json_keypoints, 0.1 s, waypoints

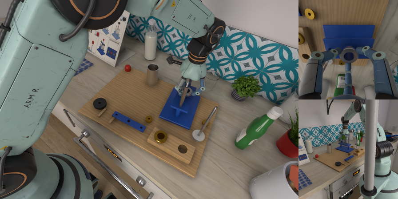R 528 -175 134, 0 -1 -100, 95 -30 0, 43, tips 0 -27 146, 27 15 146, -26 15 146. Base. Camera 72 -300 590, 54 36 -77, 60 -80 5
{"arm": {"points": [528.6, -173.8, 254.1, 498.2, -165.0, 134.2, 558.1, -184.0, 134.1], "thumb": [0.0, -27.3, 146.0], "index": [26.8, 15.4, 146.4], "middle": [-25.9, 15.2, 146.0]}, "base": [0.0, 0.0, 0.000]}

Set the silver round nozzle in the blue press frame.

{"arm": {"points": [528.3, -173.8, 244.9, 505.1, -167.3, 125.0, 551.0, -181.9, 124.9], "thumb": [0.0, -12.3, 139.8], "index": [6.7, 3.4, 137.4], "middle": [-6.6, 3.6, 137.4]}, "base": [0.4, -0.1, -0.001]}
